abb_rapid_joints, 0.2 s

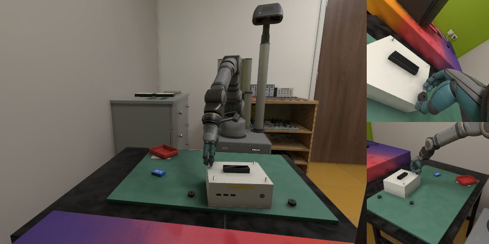R joints 12 26 -1 95 4 22 -5, 586 -95 760, 0 0 -100, 99 -17 0, 33, tips 13 16 105, 20 62 105, 5 62 105. Torso joints 337. Base. Camera 1182 -65 1010, -96 -19 -21, -20 98 0
MoveAbsJ [11.7,26.1,-0.5,94.7,4.2,22.5,-5.4], vmax, fine, tool0;
g_MoveTo 33.5;
Set_thumb [12.7,15.6,104.7];
Set_index [19.6,61.6,105.0];
Set_middle [5.4,61.7,104.8];
Set_torso [336.9];
Set_base [0.0,0.0,0.0];

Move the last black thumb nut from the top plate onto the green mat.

MoveAbsJ [11.6,26.0,-0.6,94.7,4.2,22.6,-5.4], vmax, fine, tool0;
g_MoveTo 32.3;
Set_thumb [12.4,16.8,104.6];
Set_index [19.6,61.5,105.0];
Set_middle [4.6,61.2,104.7];
Set_base [0.0,-0.1,0.0];
